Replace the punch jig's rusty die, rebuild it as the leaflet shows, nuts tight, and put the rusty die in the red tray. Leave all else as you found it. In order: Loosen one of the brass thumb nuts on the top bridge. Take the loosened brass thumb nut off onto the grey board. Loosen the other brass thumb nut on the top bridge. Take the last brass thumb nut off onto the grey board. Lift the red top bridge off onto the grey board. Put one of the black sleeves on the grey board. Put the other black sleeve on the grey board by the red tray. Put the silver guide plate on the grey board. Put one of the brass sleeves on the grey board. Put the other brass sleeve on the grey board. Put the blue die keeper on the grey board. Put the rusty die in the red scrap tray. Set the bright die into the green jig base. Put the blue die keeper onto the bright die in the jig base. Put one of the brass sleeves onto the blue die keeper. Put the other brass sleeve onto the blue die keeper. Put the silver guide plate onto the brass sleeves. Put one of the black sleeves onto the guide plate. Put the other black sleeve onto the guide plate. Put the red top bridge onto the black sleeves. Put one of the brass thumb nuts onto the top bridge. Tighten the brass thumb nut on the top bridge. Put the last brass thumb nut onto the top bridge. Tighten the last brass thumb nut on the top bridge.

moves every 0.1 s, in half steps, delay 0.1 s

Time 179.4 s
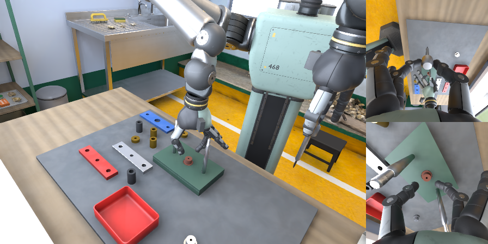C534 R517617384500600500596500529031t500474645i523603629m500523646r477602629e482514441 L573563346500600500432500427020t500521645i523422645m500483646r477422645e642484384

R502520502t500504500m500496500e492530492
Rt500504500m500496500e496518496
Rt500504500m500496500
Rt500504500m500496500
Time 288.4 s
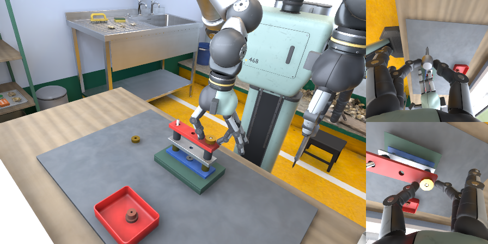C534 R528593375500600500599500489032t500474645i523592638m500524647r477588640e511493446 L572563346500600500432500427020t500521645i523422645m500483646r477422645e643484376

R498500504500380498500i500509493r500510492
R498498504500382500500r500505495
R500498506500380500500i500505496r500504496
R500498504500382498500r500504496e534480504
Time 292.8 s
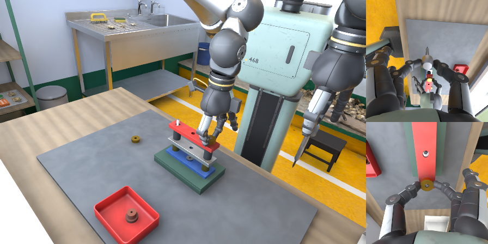C534 R528594375500600500580500560023t500479645i523578645m500520647r477588641e501504443 L572563346500600500432500427020t500521645i523422645m500483646r477422645e643484376

R502496502500616500500e502504494
R502496500500618500500e504502496
R500498500500618500500e504500498
R500496500500620500500e506496500
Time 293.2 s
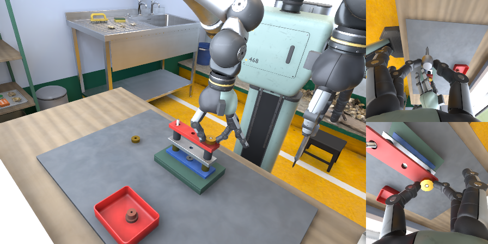C534 R528594375500600500595500468023t500479645i523578645m500519647r477588641e501504443 L572563346500600500432500427020t500521645i523422645m500483646r477422645e643484376

R500496500498620500500e504500498
R500498500498618502500e502502498
R500498500500618500500e502500498
R500496500500622500500e500504496
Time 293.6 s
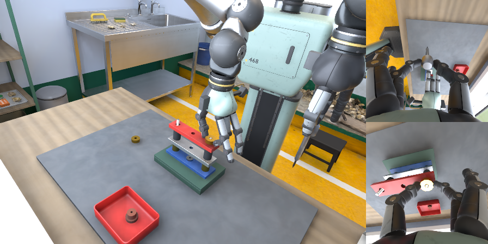C534 R528594375500600500534500406023t500478645i523578645m500519646r477588641e502504443 L572562346500600499432499427020t500521645i523422645m500483646r477422645e643484376

R498496500500618500500e496510496
R498496502498604500500e500504498
R498496502498562502500
hold
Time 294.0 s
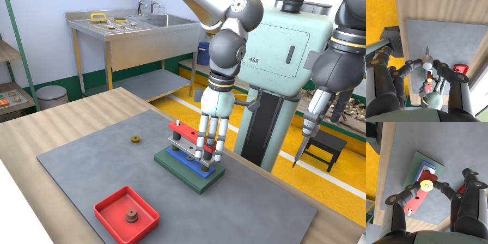C534 R528594375500600500467500406023t500478645i523578645m500519646r477588641e501505443 L572563346500600500432500427020t500521645i523422645m500483646r477422645e643484376

R500496502500502500500
hold
hold
Rt500507498m500492498r500501500
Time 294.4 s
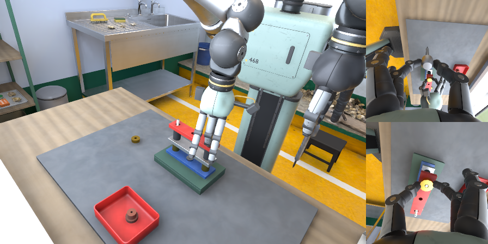C534 R528594375500600500464500407023t500478645i523578645m500519646r477588641e501505443 L572563346500600500432500427020t500521645i523422645m500483646r477422645e643484376

R500496502498488500500t500502500m500498500
R500498502500446500500t500499500m500501500
R500498502500404500500e518478503
R500498502500384500500t500499499m500501499
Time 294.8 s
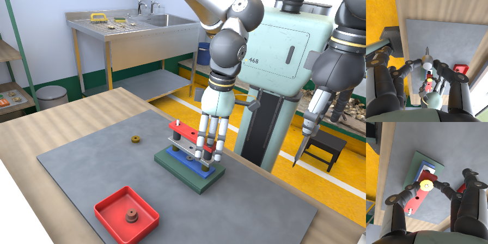C534 R529594375500600500501500400026t500476646i523578645m500520647r477588640e503502443 L572563346500600500432500427020t500521645i523422645m500483646r477422645e643484376

R498498504500380500500m500501500
R498500504500382498500t500498500m500503500e522474507
R500500504500382498500t500498500m500503500r500500501
R500498504500380500500t500498500i500503499
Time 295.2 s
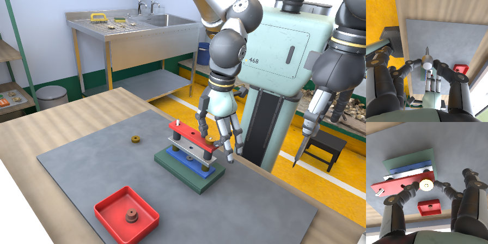C534 R528594375500600500578500437030t500475646i523578645m500522647r477589640e507496445 L572563346500600500432500427020t500521645i523422645m500483646r477422645e643484376

R500498504500380500500t500499500i500513493r500507495e528474504
R500498504500380500500t500500499i500514492
R500498504500380498500i500514492r500512491
R500500504500382498500i500512491e532478504
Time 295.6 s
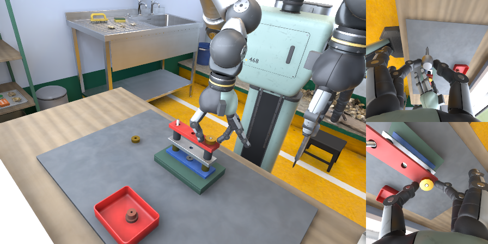C534 R529594375500600500597500523032t500474645i523591638m500524646r477594637e513491446 L572563346500600500432499427020t500521645i523422645m500483646r477422645e643484376

R498500504500382500500t500501500i500510492
R498498504500382500500i500507494
R500498504500382498500i500505496r500504496
R500498504500384498500e534484502
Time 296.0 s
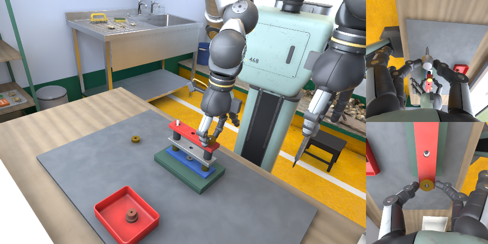C534 R529594375500600501533499594031t500475645i523602629m500524646r477600632e521486447 L572563346500600500432500427020t500521645i523422645m500483646r477422645e643484376

R498498504498386498500e524490501
R498498504498386498500r500504496e508500500
R498498502500386498500r500504496e500504498
R498498502500388500500e500504496
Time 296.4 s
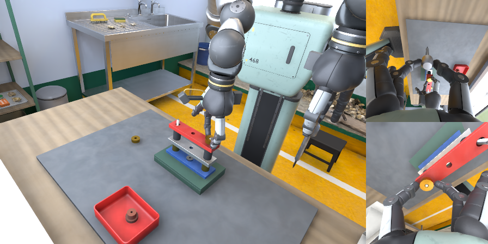C534 R528594375500600500460500592031t500475645i523603629m500524646r477599632e524485448 L572563346500600500432500427020t500521645i523422645m500483646r477422645e643484376

R500498502498388500500e500502496
R500500504500386500500e498504496
R498498504500388500500e496504496
R500498502500388498500e494506496
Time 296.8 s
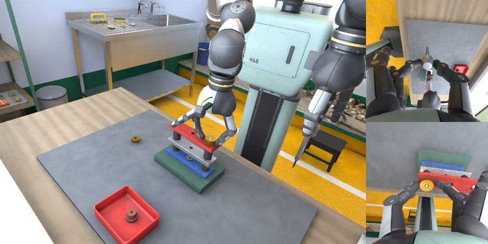C534 R528594375500600500405500531031t500475645i523603629m500524646r477599633e524485448 L572563346500600500432499427020t500521645i523422645m500483646r477422645e643484376

R500498502500386498500e494506496
R500498502500384498500r500504496
R500498502500384500500
R500498504498408500500
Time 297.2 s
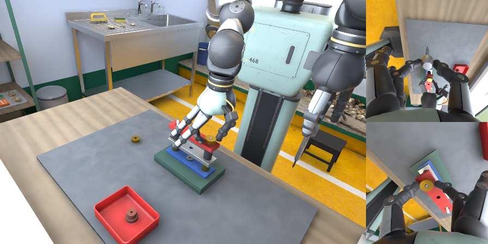C534 R528594375500600500420500440031t500475645i523603629m500524646r477599633e527484448 L572563346500600500432500427020t500521645i523422645m500483646r477422645e643484376

R500498504498454500500
Rr500504496
hold
hold
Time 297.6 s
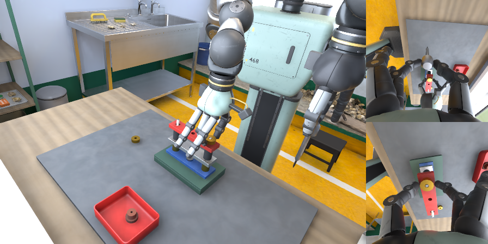C534 R528594375500600500427500432031t500475645i523603629m500524646r477598633e528483448 L572563346500600500432500427020t500521645i523422645m500483646r477422645e643484376

hold
R500498504500502500500t500502500m500499500e488508495
R500498504500504500500t500505500m500495500e482510495
R500498502500504500500t500505500e486508495
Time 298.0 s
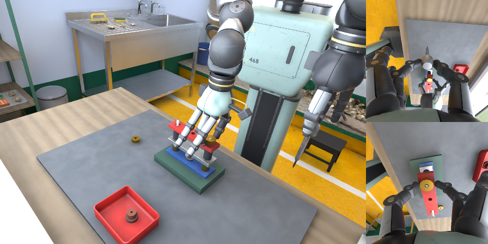C534 R528594375500600500426500433029t500476645i523603629m500523646r477598633e526484448 L572563346500600500432499427020t500521645i523422645m500483646r477422645e643484376

R500498502500512500500t500505500m500495500e482510493
R500498502500552500500t500500499m500495500e454524493
R500500502500594500500t500504499m500496499r500504497e423544488
R498498504500616500500t500507498i500497502m500491497r500502499 Lm500519492
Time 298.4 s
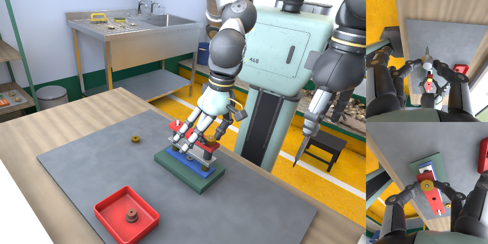C534 R528594375500600500407500464025t500477645i523603629m500520647r477599633e517488447 L572563346500600500432499427020t500521645i523422645m500483646r477422645e643484376

R498498504500620500500t500510497i500493506m500487495r500497502
R500498504500620502500r500493506
R500498504500620502500t500511497i500494505m500487496r500493506
R500498504500620502500t500510497i500494505r500495503
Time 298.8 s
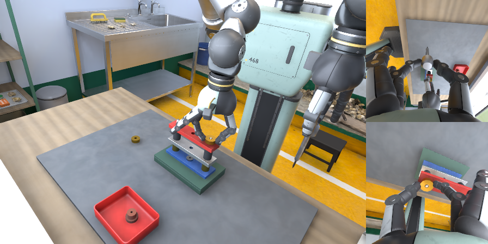C534 R528594375500600500414500551023t500478645i523596635m500519647r477593637e509495446 L572563346500600500432499427020t500521645i523422645m500483646r477422645e643484376

R500498504500620500500i500493505m500487495
R500498504500616500500i500493505r500498501
R502498504500614500500
R502498504500618500500e489522491
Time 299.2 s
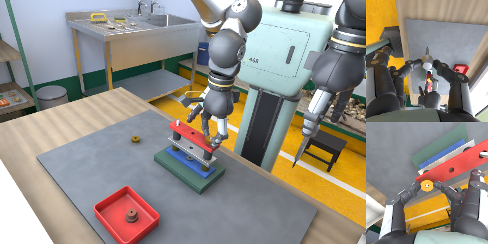C534 R528594375500600500494500600023t500479645i523589640m500519647r477585643e503501444 L572563346500600500432500427020t500521645i523422645m500483646r477422645e643484376

R502496504500616500500
R502496502500618502500
R502498502500614502500e498512492
R502498502500616500500e502504496
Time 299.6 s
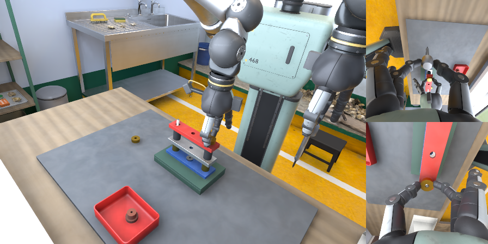C534 R528594375500600500573500568023t500479645i523588641m500520647r477584643e501505443 L572563346500600499432500427020t500521645i523422645m500483646r477422645e643484376

R502496502500612500500e504500498
R502496502500614500500e504502496
R502498500500616500500e502502496
R502498500498618500500e500506496
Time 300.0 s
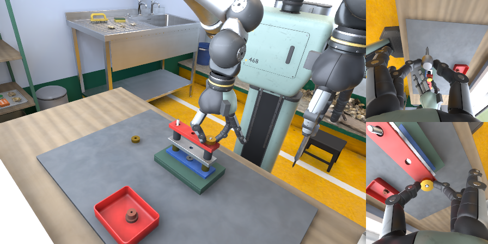C534 R528594375500600500600500500023t500479645i523588641m500519647r477584643e501504443 L572563346500600499432500427020t500521645i523422645m500483646r477422645e643484376

R502496500498620502500e504500498
R500496500500620500500e504502496
R500498500500620500500e502500498
R500498500500620500500e504498500
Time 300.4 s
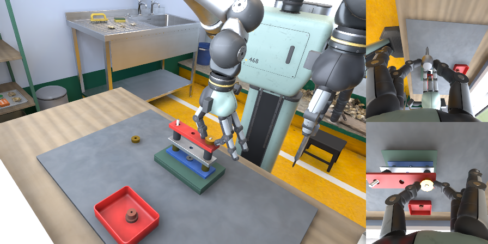C534 R529594375500600500562500422023t500478645i523588641m500519646r477584643e501505443 L572563346500600499432499427020t500521645i523422645m500483646r477422645e643484376

R500496500498618500500e502502498
R498496500498620502500e500504498
R498498502500618500500e498506496
R498498502500584500500
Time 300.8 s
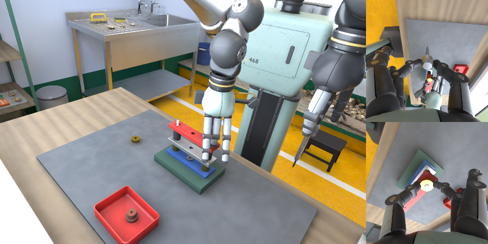C534 R529594375500600500480500402023t500478645i523588641m500519646r477584643e501505443 L572563346500600499432499427020t500521645i523422645m500483646r477422645e643484376

R498496502500538500500
hold
hold
R498496502498496500500t500506498m500492497r500503498
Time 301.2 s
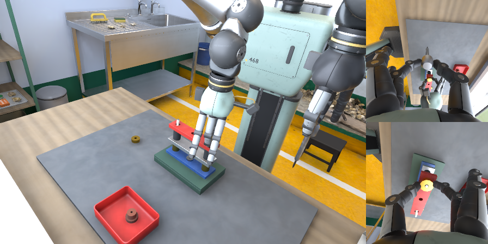C534 R528594375500600501463501407023t500478645i523588641m500519646r477584643e501506442 L572563346500600500432500427020t500521645i523422645m500483646r477422645e643484376

R498496502498486500500t500501500m500498500r500501500
R498498502500446500500t500499500m500501500
R500498502500406500500e518480501
R500498502500386500500t500499500m500501500
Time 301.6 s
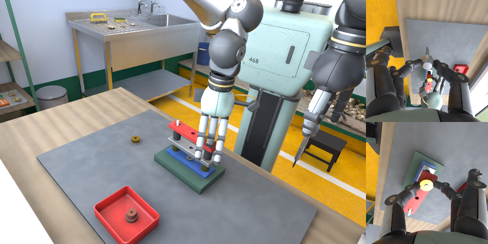C534 R528594375500600500512500401027t500476646i523588641m500520647r477585643e502503443 L572563346500600500432500427020t500521645i523422645m500483646r477422645e643484376

R500498504500382500500m500501500r500499501
R500500504500382500500t500498500i500503498m500503500r500503498e522474507
R500500504500382498500t500498499
R500498504500382498500t500499499e526472507
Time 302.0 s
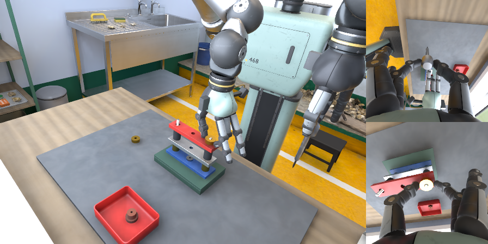C534 R529594375500600500578500438030t500474646i523590640m500522647r477585643e506498445 L572563346500600500432500427020t500521645i523422645m500483646r477422645e643484376

R500498504500382500500i500507495r500506496
R500498504498382500500i500507495r500512492
R500500504500384498500i500506495r500510493e526478505
R498498504500382498500i500505496r500513490
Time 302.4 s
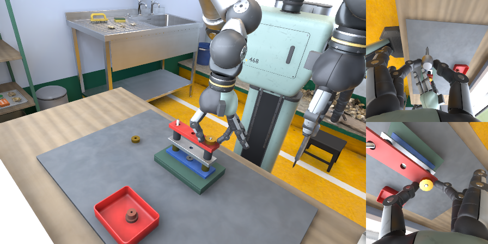C534 R528594375500600500595500532032t500474645i523596635m500523647r477592638e512492446 L572563346500600500432500427020t500521645i523422645m500483646r477422645e643484376

R498498504500380500500i500504497
R500498504500382500500
R500498504500380498500i500504497r500507494e538480504
R500500504500386498500i500504496r500504496
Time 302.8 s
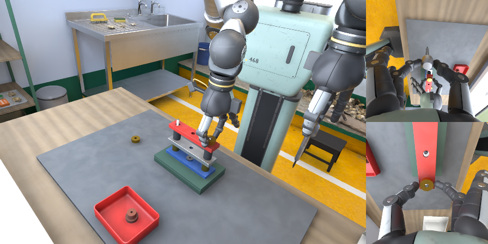C534 R528594375500600501536499593032t500474645i523599632m500523647r477599632e520487447 L572563346500600500432500427020t500521645i523422645m500483646r477422645e643484376

R498498504498388500500i500504496r500504496e522492501
R498498504498388498500r500503497e504500500
R498498504500388498500e498502496
R498498502500388500500e504502496
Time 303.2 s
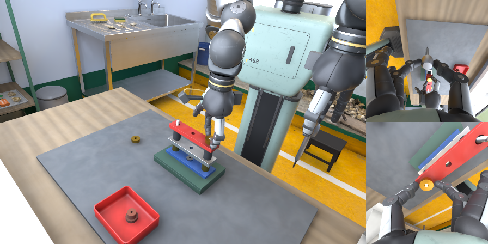C534 R528594375500600500463500593032t500474645i523602629m500523647r477599632e522485448 L572563346500600499432499427020t500521645i523422645m500483646r477422645e643484376

R500500502500388500500e502502496
R500498502500388498500e496504496
R500498502500386498500r500504496e498502498
R500500504498388500500e502502498
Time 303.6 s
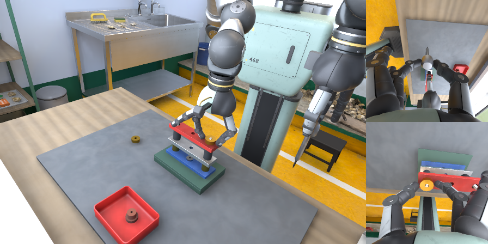C534 R528594375500600500406500535032t500474645i523603629m500523647r477600632e523485448 L572563346500600500432499427020t500521645i523422645m500483646r477422645e643484376

R500498504498386500500e502502498
R500496502500414500500
R498498502500458500500e498506494
hold
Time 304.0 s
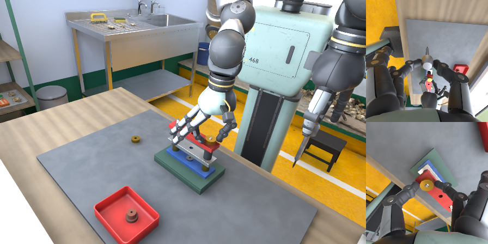C534 R528594375500600500404500474032t500474645i523603629m500523647r477600632e523485448 L572563346500600500432499427020t500521645i523422645m500483646r477422645e643484376

hold
hold
R500498502500504500500t500503500m500496500r500503497
Rt500505500m500495500
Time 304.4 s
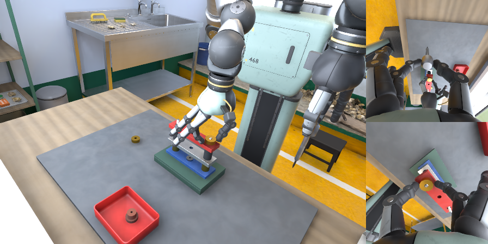C534 R528594375500600500403500475031t500474645i523603629m500523647r477600632e523485448 L572563346500600500432500427020t500521645i523422645m500483646r477422645e643484376

R500498504500504500500m500495500e486510495
R500498504500512500500t500499500m500495500e474516495
R500500502500552500500t500502499i500499501m500494498r500503497e447534491
R498498504500594500500t500506498i500496504m500489496r500501500
